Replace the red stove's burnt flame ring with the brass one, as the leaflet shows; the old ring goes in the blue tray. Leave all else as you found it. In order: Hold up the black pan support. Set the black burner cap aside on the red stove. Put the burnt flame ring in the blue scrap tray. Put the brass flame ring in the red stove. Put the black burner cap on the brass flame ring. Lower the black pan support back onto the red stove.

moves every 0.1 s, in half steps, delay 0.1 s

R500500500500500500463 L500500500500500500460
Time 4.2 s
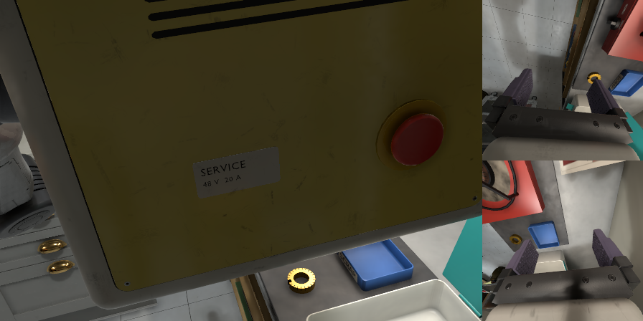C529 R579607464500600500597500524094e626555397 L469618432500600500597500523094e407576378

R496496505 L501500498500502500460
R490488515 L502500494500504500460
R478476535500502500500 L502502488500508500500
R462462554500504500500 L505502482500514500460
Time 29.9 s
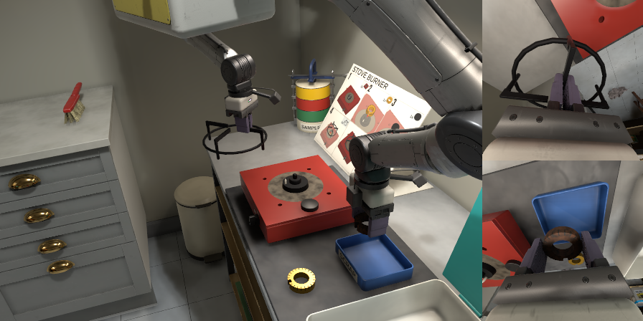C529 R558647427500600500524500403060e571556360 L491626522500600500449500414006e441542575

R509520488
R503508497
hold
hold
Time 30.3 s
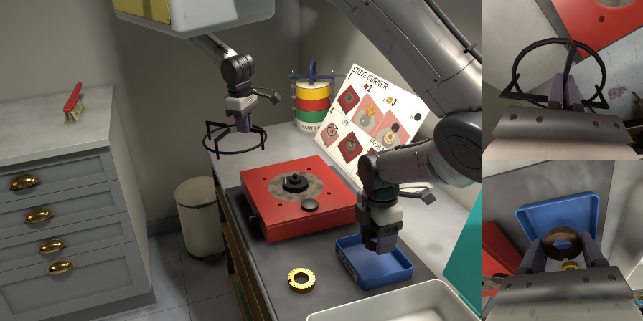C529 R560653423500600500524500403060e570556359 L491626522500600500449500414006e441542575

R497508501
R496522500
R495542502
R495554502
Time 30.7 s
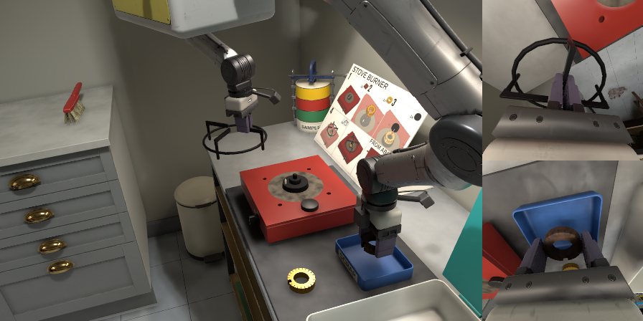C529 R559656423500600500524500403060e569557360 L491626522500600500449500414006e441542575

R497552503
R499542502
R500530500
R500520500
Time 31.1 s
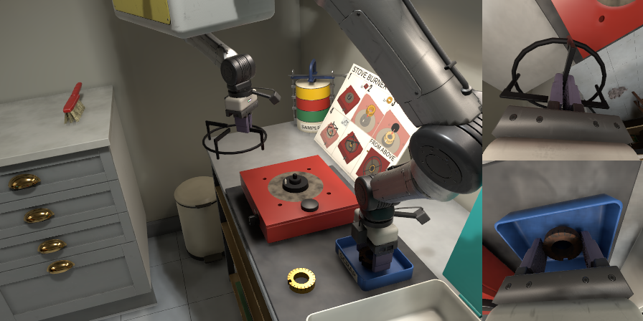C529 R559667423500600500524500403060e566563365 L491626522500600500449500414006e441542575

R501510498
hold
hold
R500498500
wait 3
R501500503500500500513
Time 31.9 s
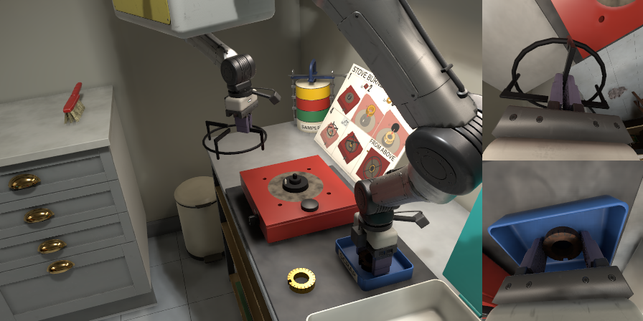C529 R559668423500600500524500403060e565564366 L491626522500600500449500414006e441542575

hold
hold
R500500500
hold
hold
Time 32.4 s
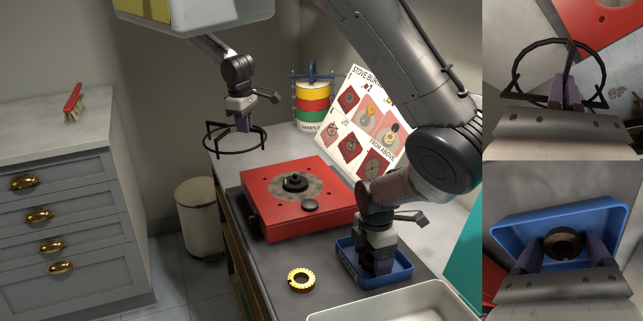C529 R559668423500600500524500403073e565564366 L491626522500600500449500414006e441542575

R500496500
R500488500
R500472500
R496448499
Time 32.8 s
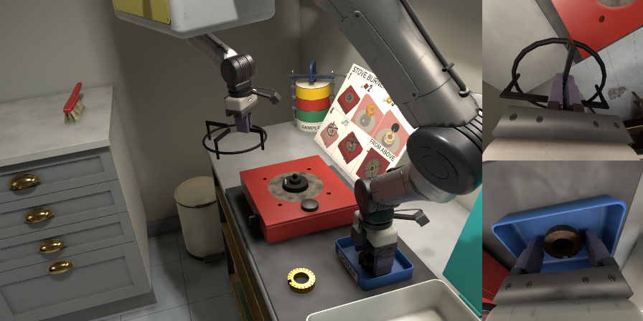C529 R559666423500600500524500403073e565563366 L491626522500600500449500414006e441542575

R482438495
R450452485
R420474480
R402492476e468508477
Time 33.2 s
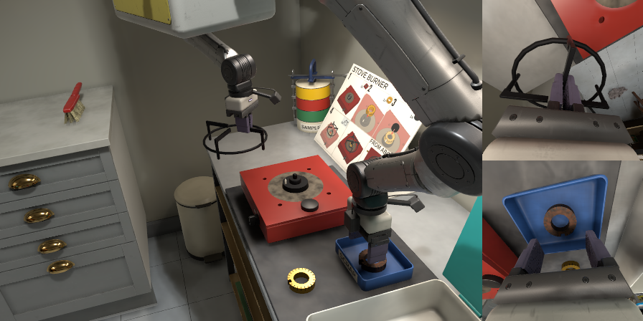C529 R552656421500600500524500403073e566559359 L491626522500600500449500414006e441542575

R400500475502498501500e464514482
R402502476e460516482
R402502476e456518486
R412502479
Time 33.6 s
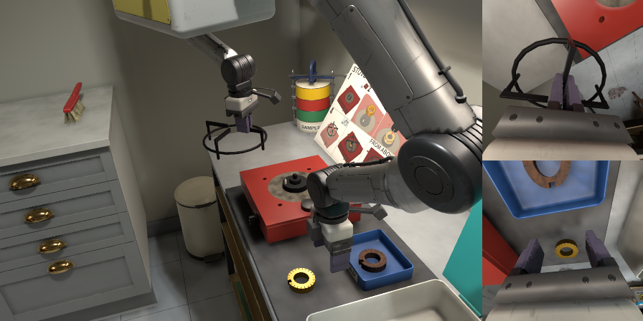C529 R531655416500600501525501403073e558562354 L491626522500600500449500414006e441542575

R430502482
R451502488
R472500494
R488500498
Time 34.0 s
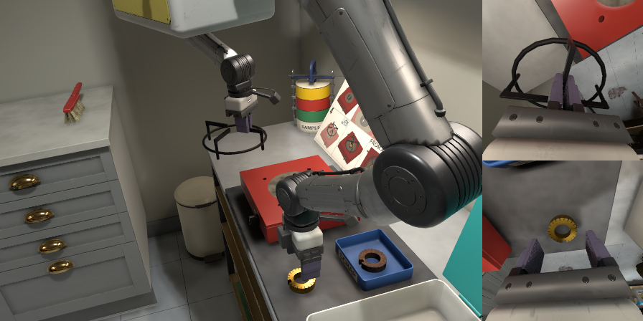C529 R518656413500600501525501403073e550565352 L491626522500600500449500414006e441542575

hold
hold
hold
R502508501
R502518501
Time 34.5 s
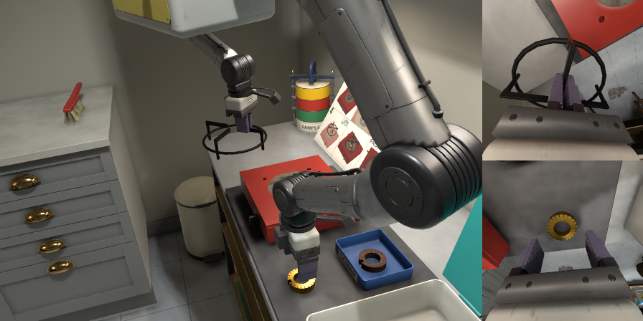C529 R517656413500600501525501403073e549565352 L491626522500600500449500414006e441542575

R503532503
R503542503498500499500
R501546503e493516523
R500540500
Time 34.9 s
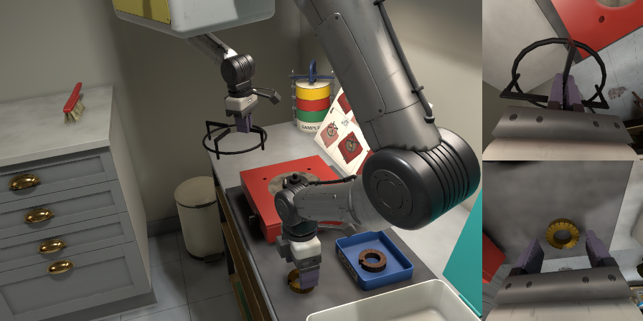C529 R518663413500600500525500403073e548567355 L491626522500600500449500414006e441542575

R502530501
R500522500
hold
hold
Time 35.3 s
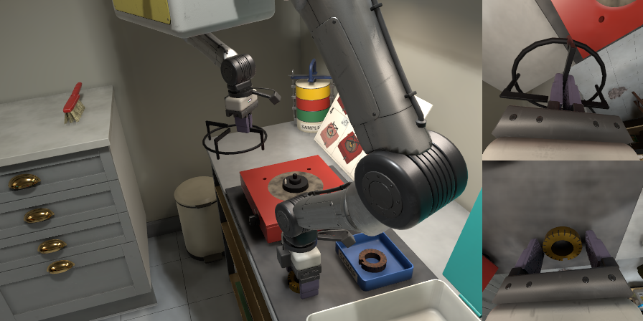C529 R518669413500600500525500403073e546570358 L491626522500600500449500414006e441542575

R502500501
hold
R500500500500500500460
R500500500500500500460
R500500500500500500460
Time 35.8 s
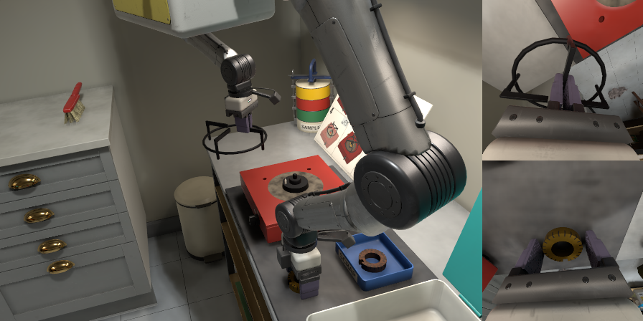C529 R518669413500600500525500403073e546570358 L491626522500600500449500414006e441542575

hold
R500500500500500500460
R500500500500500500490
R500498500500500500490
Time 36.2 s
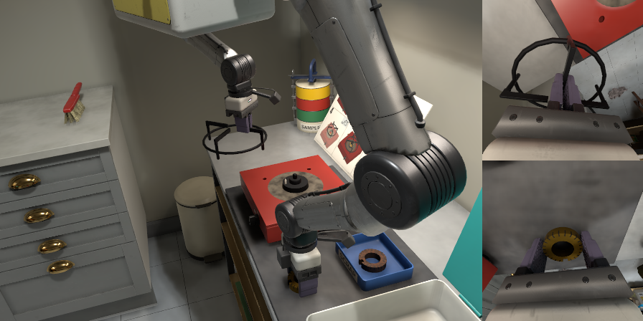C529 R518669413500600500525500403060e546570358 L491626522500600500449500414006e441542575

R500488500500500500490
R501474503
R502450511
R502428522e522482487
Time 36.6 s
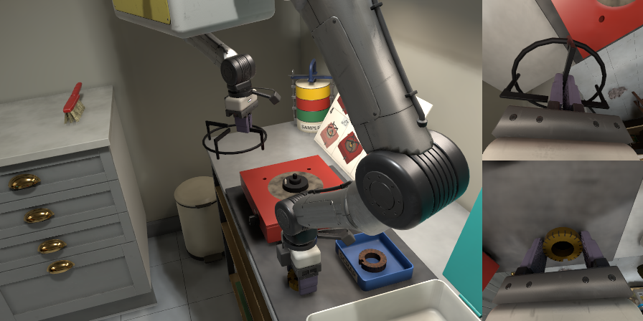C529 R518667413500600500525500403060e547569357 L491626522500600500449500414006e441542575

R502414533e526484493
R503410544e523490500
R503416559e518500515
R505426572e513512533
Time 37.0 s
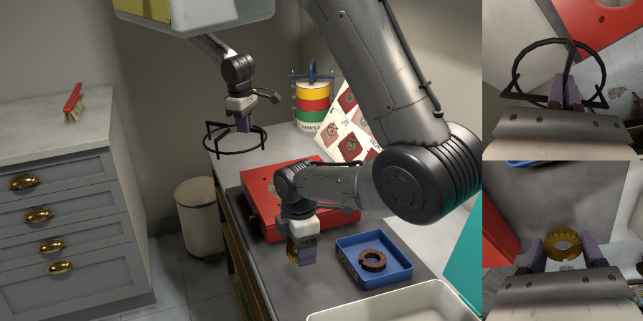C529 R518650419500600500525500403060e551566355 L491626522500600500449500414006e441542575

R505448588e507524554
R506468596e503532572
R507486605e498534585
R507498605e494532590
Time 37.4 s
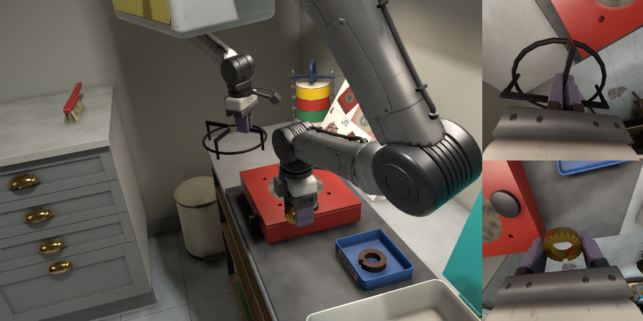C529 R519638437500600500525500403060e553570366 L491626522500600500449500414006e441542575

R507502605e491526591
R507502605502502501500e490522593
R507502605e490518593
R507502605e488514594
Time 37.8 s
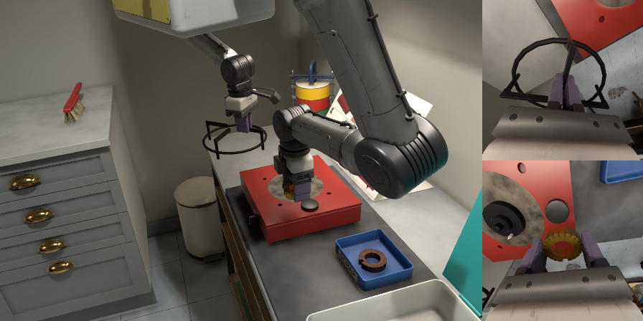C529 R521639459500600500525500403060e552576385 L491626522500600500449500414006e441542575

R508500597e487508589
R506500586e487502579
R504500562e491500557
R503500537
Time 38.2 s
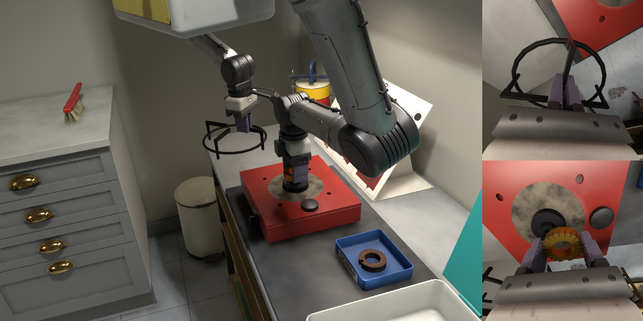C529 R523639479500600500524500403060e549578403 L491626522500600500449500414006e441542575

R501500515
R500498504
hold
hold
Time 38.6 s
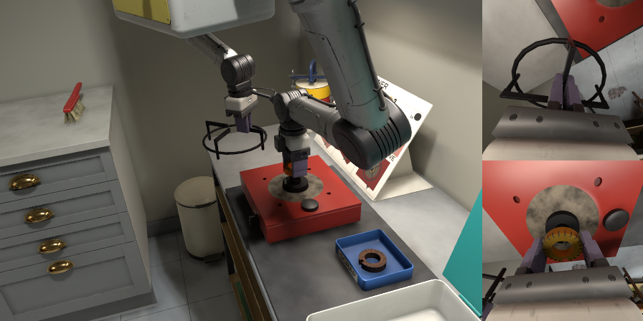C529 R523639484500600500524500403060e549578408 L491626522500600500449500414006e441542575

R502508501
R502516501
R500522500500498500500
R499522502
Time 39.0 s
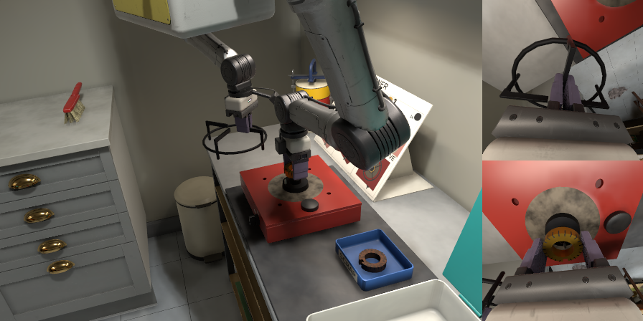C529 R523642484500600500524500403060e548578408 L491626522500600500449500414006e441542575

R500524500
R500524500
R500522500
R500518500
